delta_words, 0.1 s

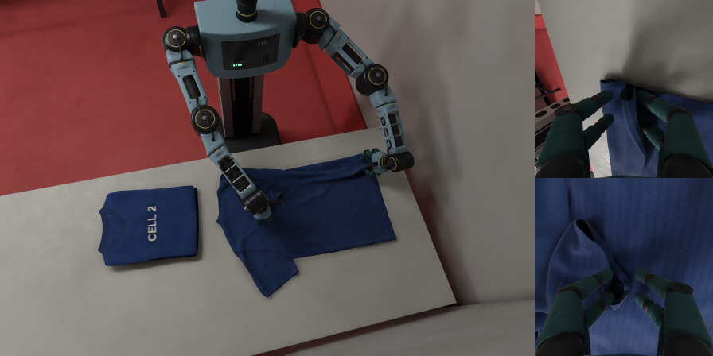R 54 1331 402, 16 98 15, 22 11 -97, 27, tips 19 -22 131, 19 22 131, -19 22 131, -19 -22 131. L 480 1333 617, -21 90 38, 21 43 -88, 28, tips 19 22 131, 19 -22 131, -19 -22 131, -19 22 131. Base. Camera 1362, 5 93 38, 100 -5 0

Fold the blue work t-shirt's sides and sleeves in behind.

R up 4 near 1 tipnear 1 open 1t499499500i500500500m500500500r500500500 L right 2 up 2 near 6 tipnear 2 cw 1 tipright 1 close 1t500501500i500500500m500500500r500501501 B500500500
